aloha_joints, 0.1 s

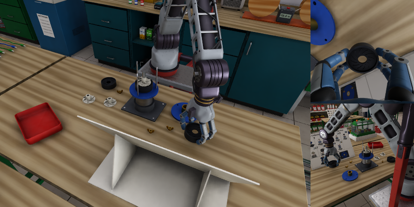R joints -35 30 101 -1 49 -25, 765 320 67, 0 -1 -100, 50 87 -1, 61, tips 19 -38 146, 18 39 146, -18 39 146, -18 -38 146. Torso joints 329. Base. Camera 1255 375 611, -68 -30 -66, -43 90 3
[-0.614, 0.531, 1.755, -0.009, 0.859, -0.431, 0.48, 0.019, -0.038, 0.146, 0.018, 0.039, 0.146, -0.018, 0.039, 0.146, -0.018, -0.038, 0.146, 0.329, 0.000, 0.000, 0.000]

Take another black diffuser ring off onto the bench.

[-0.617, 0.580, 1.771, -0.007, 0.788, -0.429, 0.36, 0.019, -0.026, 0.144, 0.018, 0.020, 0.143, -0.018, 0.020, 0.143, -0.018, -0.019, 0.143, 0.329, 0.000, 0.000, 0.000]
